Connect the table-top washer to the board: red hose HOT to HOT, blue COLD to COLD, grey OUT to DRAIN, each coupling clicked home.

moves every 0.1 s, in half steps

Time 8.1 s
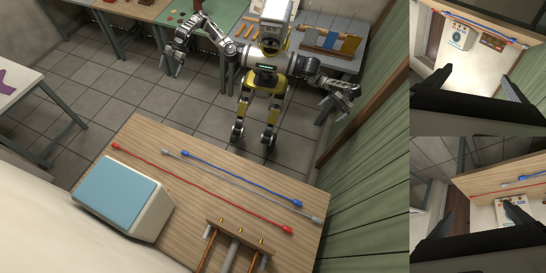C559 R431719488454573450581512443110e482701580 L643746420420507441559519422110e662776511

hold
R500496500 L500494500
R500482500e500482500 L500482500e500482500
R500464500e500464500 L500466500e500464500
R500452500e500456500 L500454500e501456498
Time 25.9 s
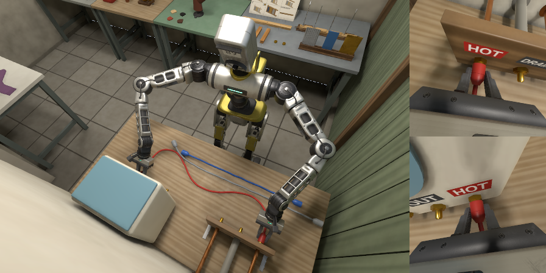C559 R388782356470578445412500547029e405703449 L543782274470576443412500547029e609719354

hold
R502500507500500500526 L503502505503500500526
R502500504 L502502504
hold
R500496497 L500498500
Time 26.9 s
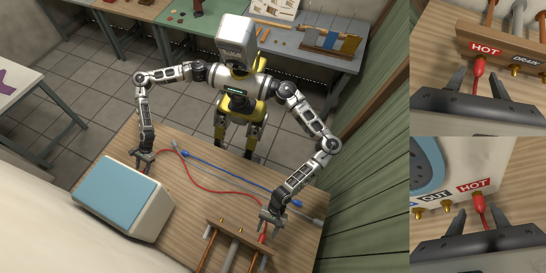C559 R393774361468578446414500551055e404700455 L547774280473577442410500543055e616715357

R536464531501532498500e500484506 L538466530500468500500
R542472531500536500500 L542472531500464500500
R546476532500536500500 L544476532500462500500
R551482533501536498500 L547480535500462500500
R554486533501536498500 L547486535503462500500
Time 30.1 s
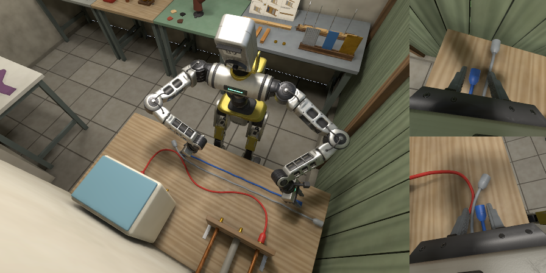C559 R447780393448581527546500589039e423701415 L595780315556578472456500410049e625717364

R502556501 L504562501
R500548500 L502554501500500500500
R500538500 L500540500
R500526500498502499500 L499526502
R500516500 L500516500500500500500
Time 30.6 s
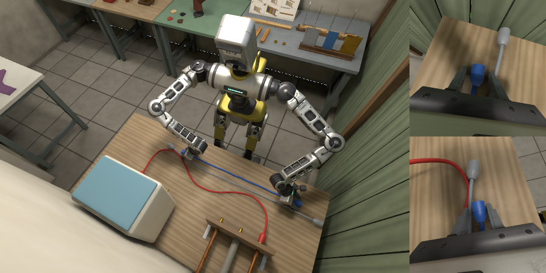C559 R447791393449581527547500588039e425708414 L595792316556578472456500410049e623721363

R500506500500500500500 L500508500
hold
hold
hold
R500500500500500500461 L500500500500500500460
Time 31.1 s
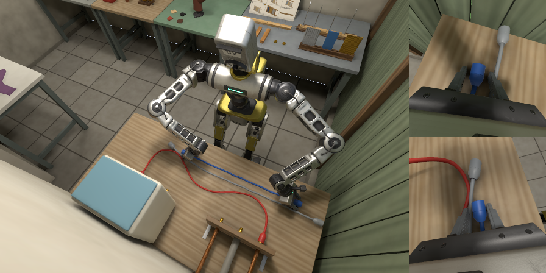C559 R447791394448581527547500588039e425709414 L595793316557578472456500410046e622722363

L500500500500500500460
L500500500500500500469
hold
R498494499 L498494499
R498478499 L497476497
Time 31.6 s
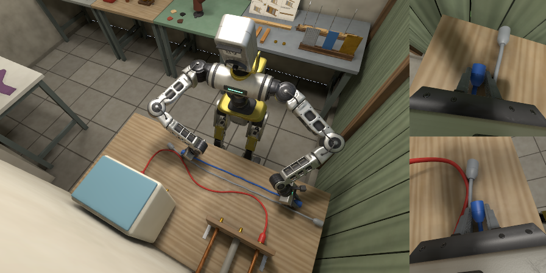C559 R447790393448581527547500588029e425708414 L595792315557578472456500410029e622722363

R497460495500496500500 L493458496500504500500
R495446488500484500500 L485446495500516500500
R492440482499474502500 L475440492498526499500
R491438477500468503500 L464436490498532499500
R489440472500466503500 L450438491500536500500
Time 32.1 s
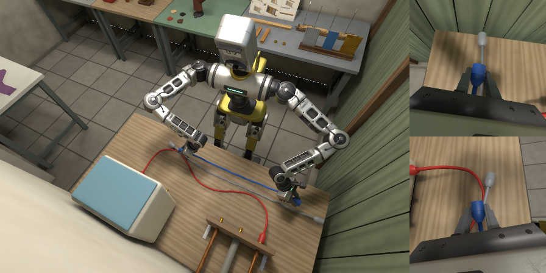C559 R445777390444581518531501595029e423699415 L590778314551577463441500419029e625717364

R488444468500464503500 L440444493500536500500
R487452466500464503500 L431450494498536499500
R488460461500464503500 L423458495498538499500
R488468458499464502500 L417466495500538500500
R487474457499464502500 L412472495499536502500
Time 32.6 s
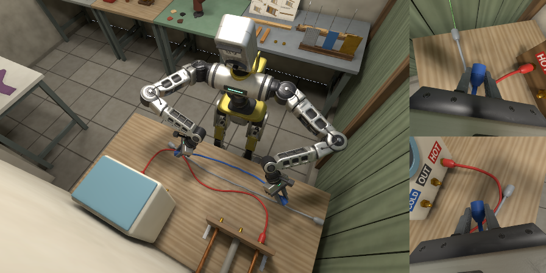C559 R442764380439580497498501600029e421689418 L571765312536577447417500444029e620715360

R487480457499464504500 L408478497497536500500
R487486454497464503500 L405484497497536500500
R488494453499464502500e499482507 L405492497500536500500
R489498454499464502500e495490509 L405496497500536500500
R489504454499464502500e496498507 L405502500499538502500
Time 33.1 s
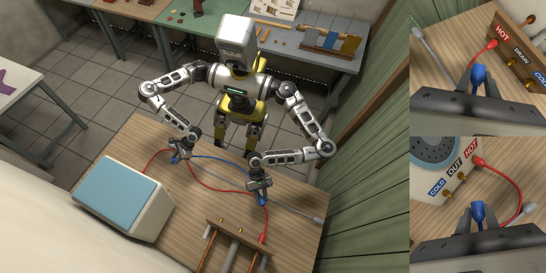C559 R439761366443578474461502592029e420685420 L543761311514576437402500478029e608716353

R488510456499464502500 L407508502499538502500
R490514457499464502500 L411512500500538500500
R491518458499464502500 L413516497498536499500
R491524461500464503500 L418522498497536500500
R492528464500464503500 L426528500499538502500
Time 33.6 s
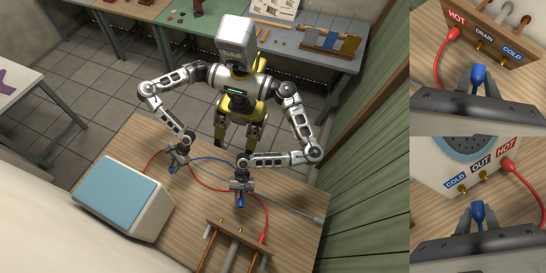C559 R436766355453576456433501574029e418687422 L519766310491575435401500513029e596718349

R493534468499466502500 L435532499500538500500
R495538469499464502500 L442536497500536500500
R497538473499466502500e484530515 L452538498499534502500
R497534482499472502500e484536515 L467536498499530502500
R498530487499478502500e490530512 L479530497500524500500
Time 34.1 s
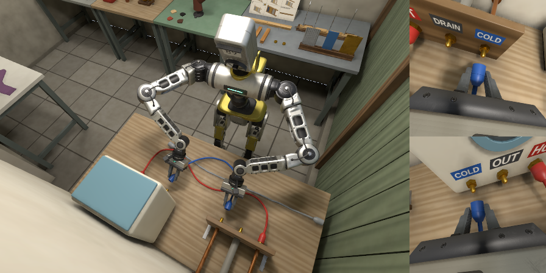C559 R435776348466575444414500551029e415694425 L506775310472575440410500543029e592721349

R498526490499486502500e496518505 L487526497500514500500
R498522493500494500500 L495522496500506500500
R500510497 L498510499
hold
hold
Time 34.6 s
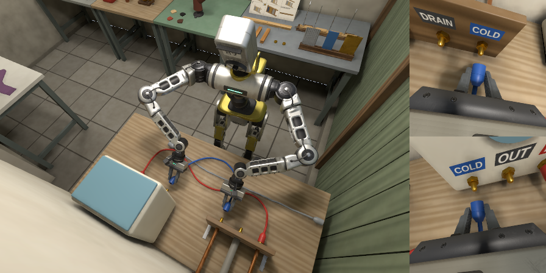C559 R434780347469575442412500547029e415697425 L505779309469575441412500547029e592723350

R494504492505500497500 L495508490504498498500
R490506481511498493500e504504493 L490516484507498498500
R488504474511498493500e504512493 L487516478505498497500
R487504475507498495500 L488514477504498498500
R488504480504498495500 L491508479
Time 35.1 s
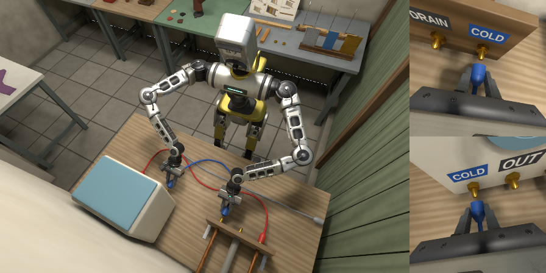C559 R431781341473580447411500546029e416698424 L502783304471578444411500545029e587723349

R493500484 L490500484
R495498488 L492500488
R493500489 L493500486
R492500488 L495500488
R493500489502500501500 L493500489
